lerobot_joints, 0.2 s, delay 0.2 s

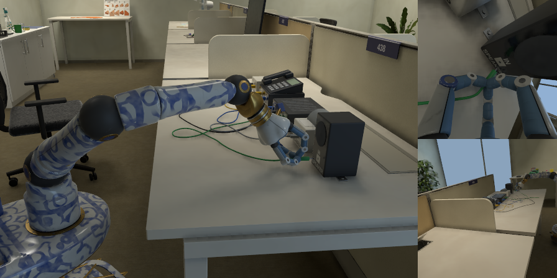R joints -90 -53 -98 79 101 -55 -80, 528 -494 788, 48 -48 -73, -36 -87 34, 1, tips 0 -10 133, 5 3 130, -8 6 134. Torso joints 190. Base. Camera -259 -949 1195, 65 66 -37, 71 -70 0
{"j1.pos": -90.5, "j2.pos": -53.3, "j3.pos": -97.8, "j4.pos": 79.0, "j5.pos": 101.4, "j6.pos": -55.0, "j7.pos": -79.6, "grip.pos": 1, "thumb_x.pos": 0.0, "thumb_y.pos": -9.7, "thumb_z.pos": 133.0, "index_x.pos": 4.8, "index_y.pos": 2.5, "index_z.pos": 130.4, "middle_x.pos": -8.0, "middle_y.pos": 6.2, "middle_z.pos": 133.6, "t1.pos": 190.2, "forward.pos": 0.0, "left.pos": 0.0, "turn_left.pos": 0.0}

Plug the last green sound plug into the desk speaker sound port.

{"j1.pos": -91.5, "j2.pos": -53.8, "j3.pos": -98.1, "j4.pos": 77.8, "j5.pos": 101.0, "j6.pos": -54.9, "j7.pos": -79.6, "grip.pos": 0, "thumb_x.pos": 0.0, "thumb_y.pos": 1.0, "thumb_z.pos": 125.3, "index_x.pos": -5.8, "index_y.pos": -3.4, "index_z.pos": 122.0, "middle_x.pos": 6.1, "middle_y.pos": -4.0, "middle_z.pos": 120.8, "t1.pos": 190.2, "forward.pos": 0.0, "left.pos": -0.1, "turn_left.pos": 0.0}
